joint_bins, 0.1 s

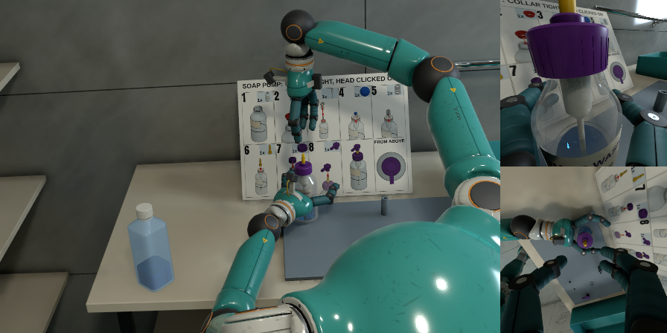R joints 137 65 -82 69 -72 106 -86, 591 -245 1044, 0 0 -100, 54 -84 0, 49, tips 0 -33 145, 12 33 147, -12 32 147. L joints 82 3 -36 62 -94 19 -149, 613 -295 883, 37 -93 -1, -92 -36 -12, 77, tips 0 48 145, 12 -47 146, -12 -46 146. Torso joints 355. Base. Camera -578 674 1768, 73 -48 -48, -58 -81 -7

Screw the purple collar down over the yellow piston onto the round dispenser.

128 128 128 128 128 128 128 99 128 128 128 128 128 128 128 128 128 127 129 127 130 126 128 131 155 128 128 128 128 128 128 128 128 128 128 128 128 128
